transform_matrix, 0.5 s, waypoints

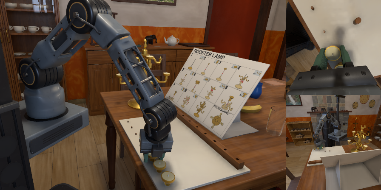R 109 -445 793, 26 18 -95, 57 -82 0, 38. Base. Camera -406 -669 1211, 83 44 -35, 48 -88 4
matrix: 0.782 0.568 0.258 0.109 0.539 -0.823 0.178 -0.445 0.314 0.000 -0.950 0.793; gripper: 0.038
base: 0.000 0.000 0.000

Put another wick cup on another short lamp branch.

matrix: 0.783 0.566 0.258 0.144 0.538 -0.824 0.178 -0.440 0.314 0.000 -0.950 0.831; gripper: 0.028
